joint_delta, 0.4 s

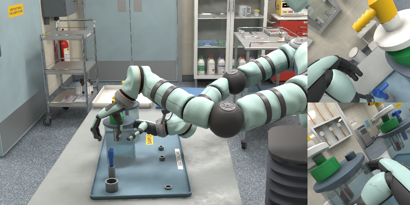R joints 90 -11 -90 35 16 -63 -154, 653 221 104, 67 71 -21, 73 -69 0, 81, tips 13 -6 104, 17 95 100, 3 95 102. L joints 69 58 -40 78 79 -93 73, 656 340 144, 0 0 -100, -96 -29 0, 42, tips 13 -12 104, 18 -67 105, 3 -67 105. Torso joints 235. Base. Camera 222 1432 620, 25 -92 -30, -97 -25 -2

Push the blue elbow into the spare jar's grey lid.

R500500501500501502500493t501523501i499483504m500488502 L472491495501467536496500t500500500i500499500m500499500 B500500500
